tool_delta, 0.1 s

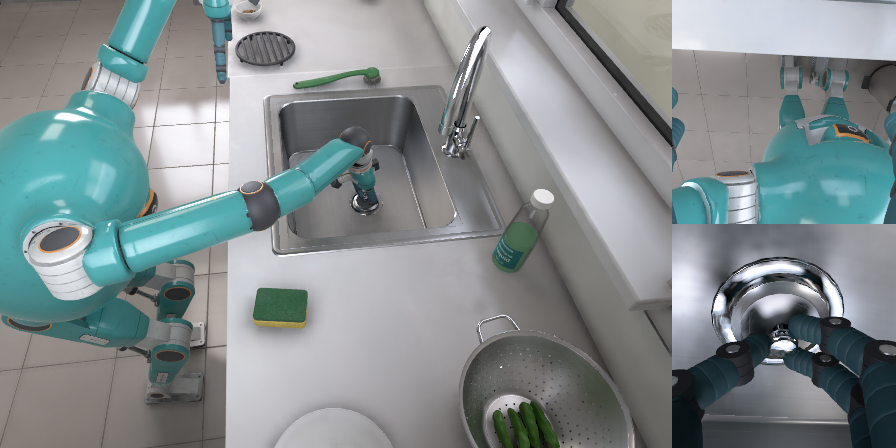R 108 934 830, 20 96 18, -43 -8 90, 8, tips 0 -16 144, 12 11 146, -12 7 146. L -215 530 847, -7 100 -1, 13 0 -99, 126, tips 0 75 145, 12 -74 147, -12 -74 147. Camera 1703, 2 79 62, 100 -3 0

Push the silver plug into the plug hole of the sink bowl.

R507498519500501500492t500520491i500482492m500484492 L502500500500500500500
